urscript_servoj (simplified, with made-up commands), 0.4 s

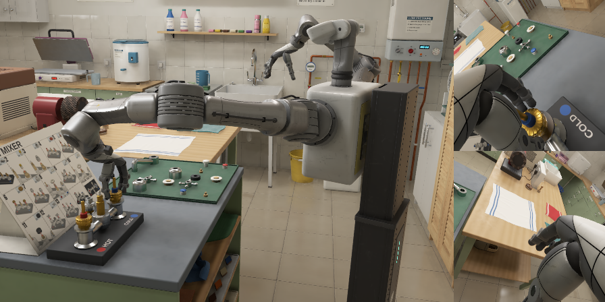R joints 26 97 17 111 -84 93 -150, 446 -400 1238, 0 0 -100, 100 0 0, 104, tips 9 -10 133, 25 112 135, 7 113 135, -11 113 131. L joints 76 90 -84 89 140 -69 -80, 557 485 973, -1 1 -100, -13 99 1, 45, tips 14 -20 134, 25 -82 136, 7 -81 135, -11 -43 71. Torso joints 699. Base. Camera -352 1360 1464, 49 -82 -28, -85 -52 2
right: servoj([0.4585, 1.7001, 0.2883, 1.9427, -1.4734, 1.6224, -2.6149])
right: rq_move(0)
right: set_thumb([0.009, -0.010, 0.133])
right: set_index([0.025, 0.112, 0.135])
right: set_middle([0.007, 0.113, 0.135])
right: set_ring([-0.011, 0.113, 0.131])
left: servoj([1.3334, 1.5712, -1.4713, 1.5521, 2.4361, -1.1965, -1.3897])
left: rq_move(143)
left: set_thumb([0.014, -0.020, 0.134])
left: set_index([0.025, -0.082, 0.136])
left: set_middle([0.007, -0.081, 0.135])
left: set_ring([-0.011, -0.043, 0.071])
set_torso([0.699])
set_base([0.000, 0.000, 0.0000])

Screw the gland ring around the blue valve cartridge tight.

right: servoj([0.4606, 1.7016, 0.2830, 1.9420, -1.4731, 1.6194, -2.6154])
left: servoj([1.3515, 1.7592, -1.5777, 1.9201, 2.0531, -0.6443, -0.4945])
left: rq_move(165)
left: set_thumb([0.015, -0.024, 0.134])
left: set_index([0.025, -0.075, 0.136])
left: set_middle([0.007, -0.076, 0.135])
set_base([0.000, 0.000, -0.0001])
